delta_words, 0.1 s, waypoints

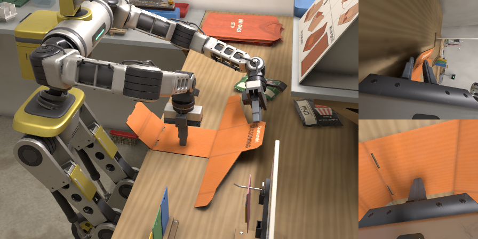R 20 935 1353, 1 100 0, 98 -1 -19, 0. L 251 890 1395, -5 45 -89, -31 -86 -41, 24. Base. Camera 950, 0 53 85, 100 -1 0

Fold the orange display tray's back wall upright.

R left 1 down 3 tipleft 1 open 1 L left 7 up 7 near 3 tipnear 3 cw 3 tipright 9 close 3 B500500500
